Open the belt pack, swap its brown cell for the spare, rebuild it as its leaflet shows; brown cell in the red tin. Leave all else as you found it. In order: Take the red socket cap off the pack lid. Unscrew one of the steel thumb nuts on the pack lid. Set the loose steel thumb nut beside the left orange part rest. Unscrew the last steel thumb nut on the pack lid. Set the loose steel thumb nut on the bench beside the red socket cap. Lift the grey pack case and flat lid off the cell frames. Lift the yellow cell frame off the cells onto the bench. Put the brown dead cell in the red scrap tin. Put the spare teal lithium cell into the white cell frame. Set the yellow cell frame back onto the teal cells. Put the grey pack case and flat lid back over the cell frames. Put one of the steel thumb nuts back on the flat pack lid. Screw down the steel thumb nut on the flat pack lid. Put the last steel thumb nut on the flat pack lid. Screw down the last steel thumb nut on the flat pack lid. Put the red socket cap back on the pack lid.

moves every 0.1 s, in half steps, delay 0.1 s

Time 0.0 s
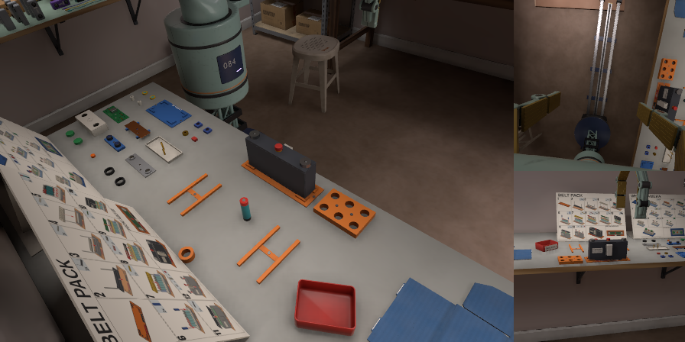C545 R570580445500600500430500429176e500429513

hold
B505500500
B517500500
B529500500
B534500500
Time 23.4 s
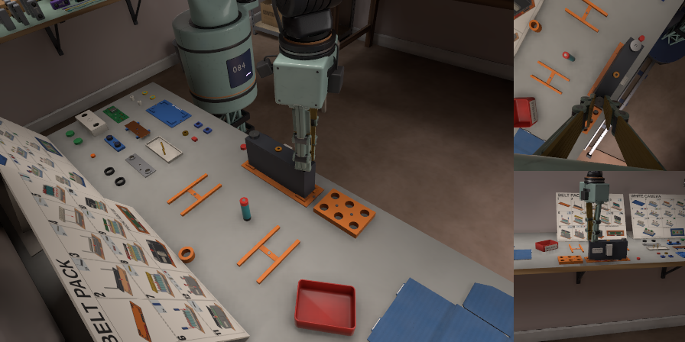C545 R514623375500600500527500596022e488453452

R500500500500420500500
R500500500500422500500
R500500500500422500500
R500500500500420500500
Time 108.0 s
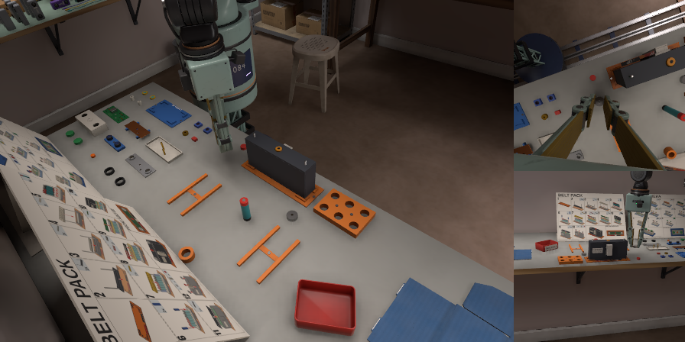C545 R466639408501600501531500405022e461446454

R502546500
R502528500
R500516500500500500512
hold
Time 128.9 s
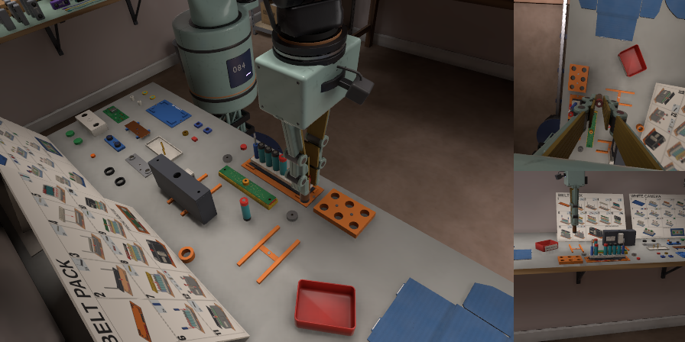C545 R512609343499600502430501428017e484463441

R512524398
R512526398
R512530398
R513534402
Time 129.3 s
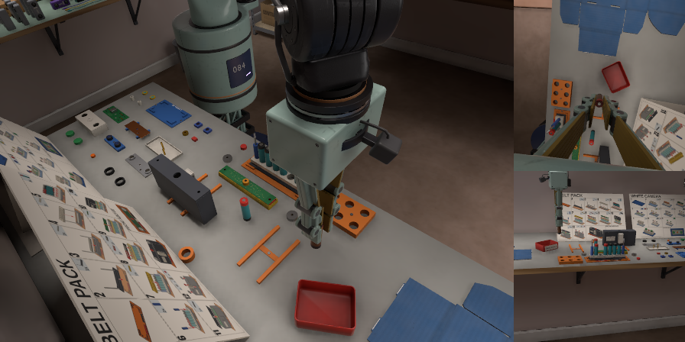C545 R515615318499600503430501428017e487488423

R511538418
R509538439
R506528465
R503518488
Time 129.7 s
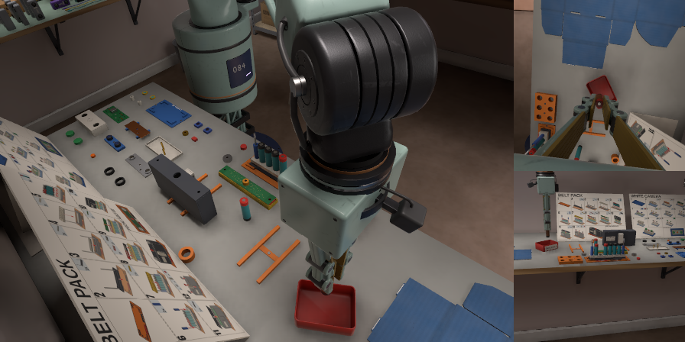C545 R516622305500600502430501428017e488507414

hold
R500502502
hold
R500502500
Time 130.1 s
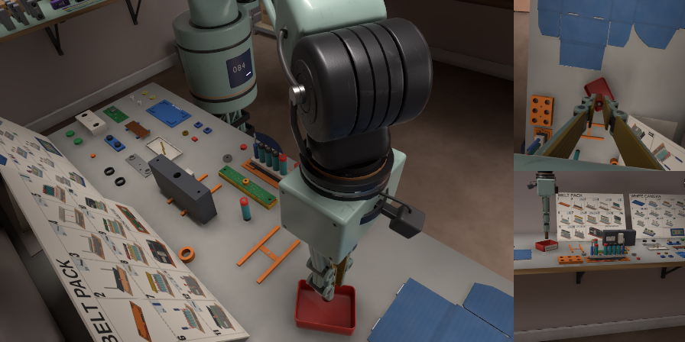C545 R516623305500600500430500428017e488505415

hold
hold
R498524500
R498546498
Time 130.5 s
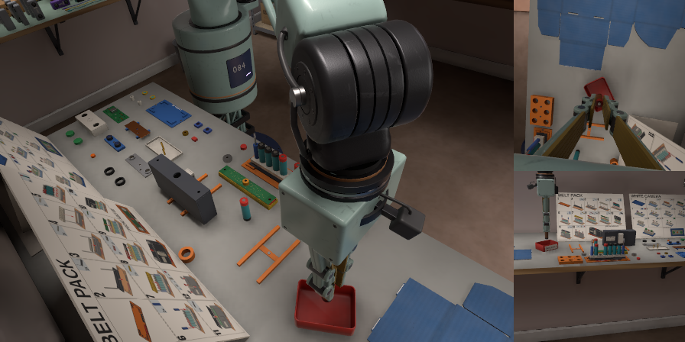C545 R516623305500600500430500428017e488505414

R498558498
R500548498
R500532500
R500516500498500500517
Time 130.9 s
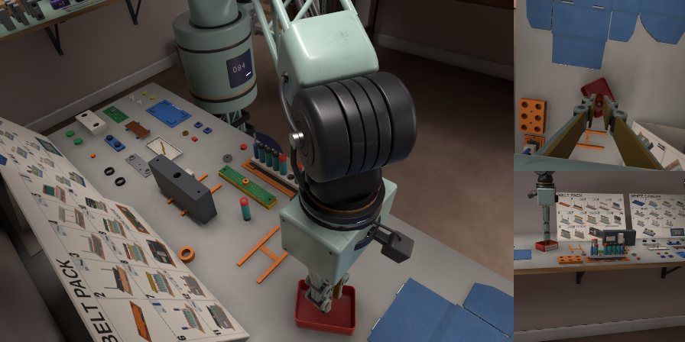C545 R516636304500600501430500428017e488511412

R500502500
R500502500500500500500
hold
hold
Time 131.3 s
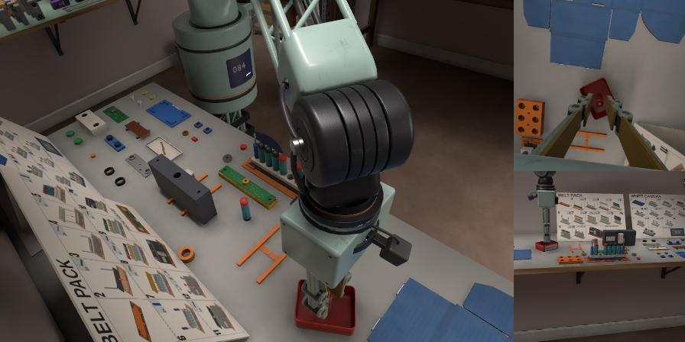C545 R516636304500600500430500428034e488511412

hold
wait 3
R500462500
R498428502500500500506
R490430515
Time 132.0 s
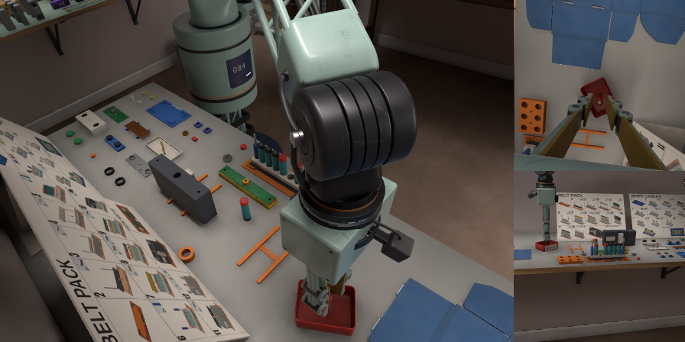C545 R516628305500600500430500428034e488507414

R479464531
R464480554
R452476572
R447480581
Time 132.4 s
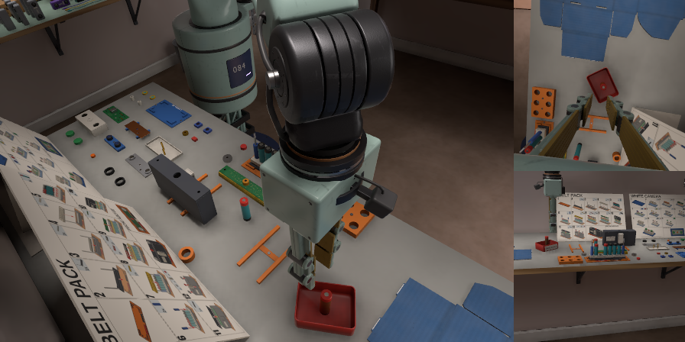C545 R509621316500600499430499428040e483489422

R445486583
R447490583
R445490583
R445494583
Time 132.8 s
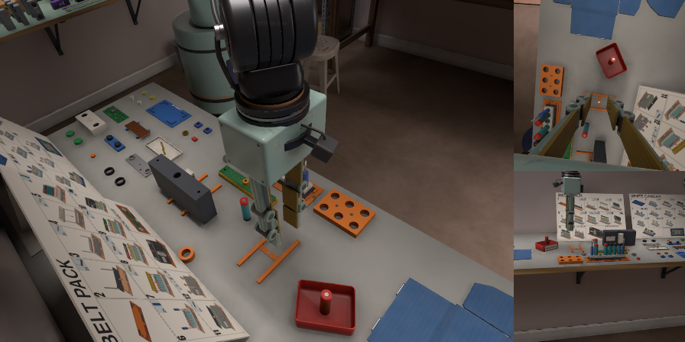C545 R498619331500600498430499428040e478475430

R445496583
R447500583
R447506579
R455514564
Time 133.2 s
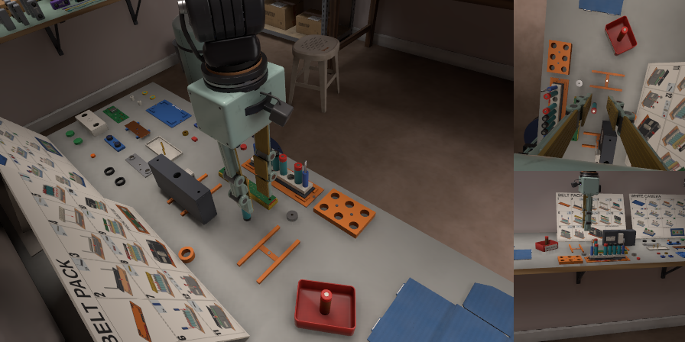C545 R484619352501600498430499428040e470458442

R469518546
R485520524
R495514507
R500508498
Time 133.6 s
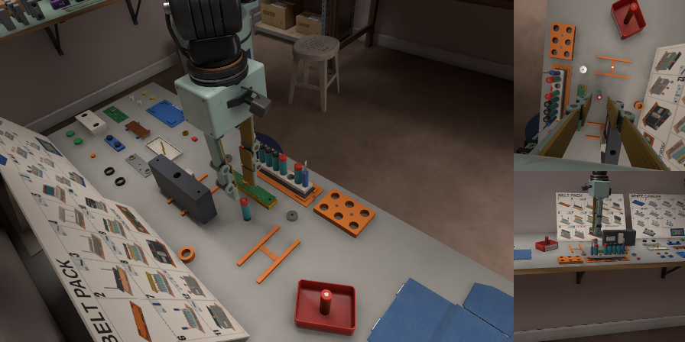C545 R480622358500600499430499428040e467456444

hold
hold
hold
hold
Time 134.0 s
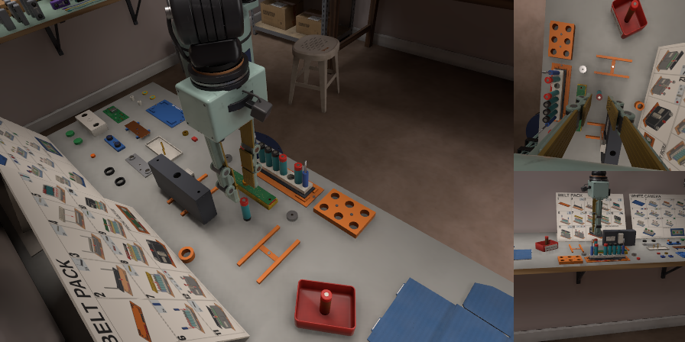C545 R480623358500600500430500428040e468457443

R500528500
R500556500
R500568500
R500556502
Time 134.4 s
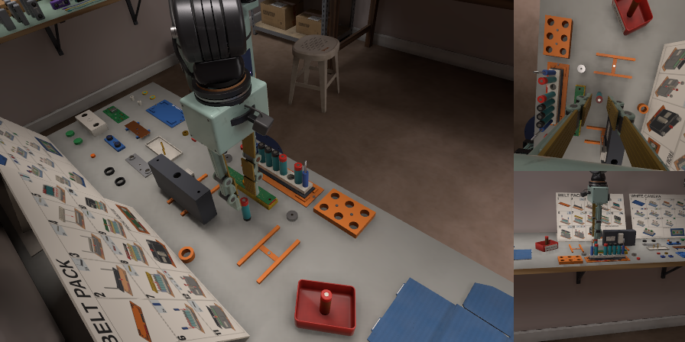C545 R480631358500600501430500428040e468461440

R500532500
R500510500
hold
R500500500500500500472
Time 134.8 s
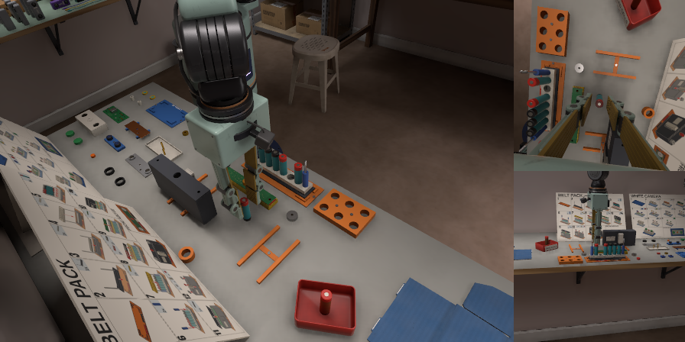C545 R480637358500600500430500428040e469465436

hold
hold
hold
hold
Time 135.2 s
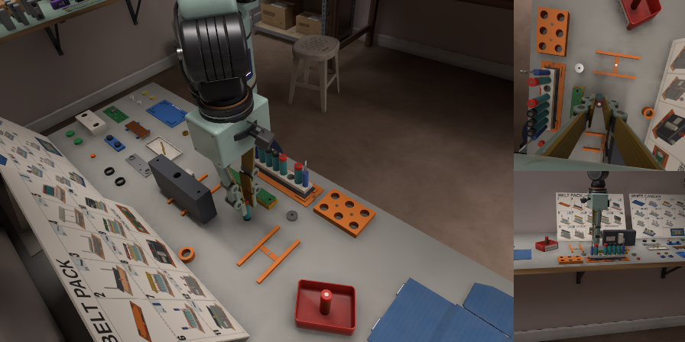C545 R480637358500600500430500428017e469465436

hold
R500500500500500500494
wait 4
R500472500
R500444502
R510436513
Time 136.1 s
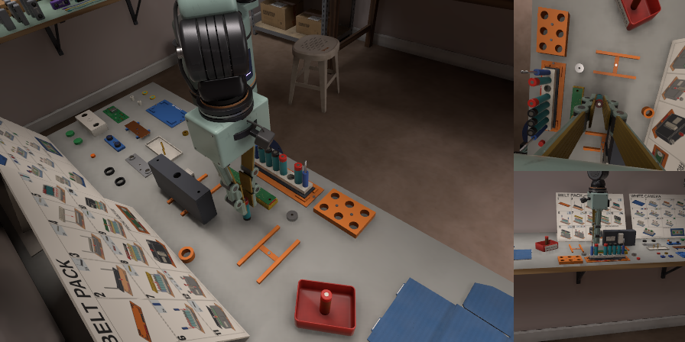C545 R480635358500600500430500428017e469464437

R525450521
R542454535
R554452548
R561454555
